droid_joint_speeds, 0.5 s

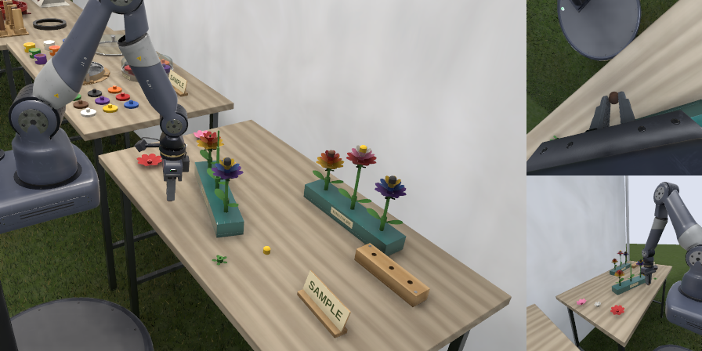R joints 24 41 116 0 27 -2, 342 -126 75, -6 3 -100, 37 93 0, 18. Torso joints 550. Base. Camera -164 -1253 876, 50 70 -51, 83 -55 6

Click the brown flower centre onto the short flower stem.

[-0.33, -0.29, -0.42, 0.02, 0.70, 0.30, 1.00, 0.000, 0.000, 0.000, 0.000]
